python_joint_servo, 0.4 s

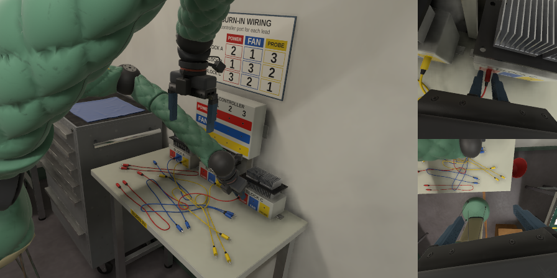R joints -19 137 33 132 128 -66 44, 530 -233 1220, 0 0 -100, 20 -98 0, 110. L joints 90 7 -114 89 -128 66 -81, 838 -174 844, 57 0 -82, 1 -100 0, 20. Torso joints 685. Base. Camera 69 -782 1476, 64 66 -39, 74 -67 6
right.servo_j([-0.325, 2.386, 0.583, 2.310, 2.233, -1.158, 0.773])
right.gripper.move(0.110)
left.servo_j([1.580, 0.124, -1.989, 1.561, -2.233, 1.156, -1.419])
left.gripper.move(0.020)
torso.move(0.685)
base.move(0.000, 0.000, 0.000)

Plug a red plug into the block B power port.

left.servo_j([1.598, 0.131, -1.979, 1.594, -2.221, 1.180, -1.407])
